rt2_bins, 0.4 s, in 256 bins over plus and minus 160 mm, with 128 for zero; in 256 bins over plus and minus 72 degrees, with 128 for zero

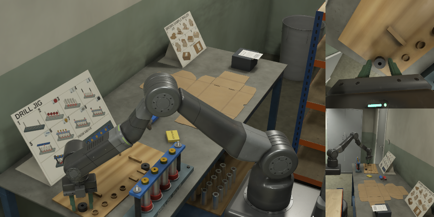R 623 297 23, 0 0 -100, -77 -64 0, 48. Base. Camera -183 1198 1147, 41 -75 -53, -88 -48 0

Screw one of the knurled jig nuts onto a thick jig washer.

0 128 128 131 128 128 128 209 128 128 128
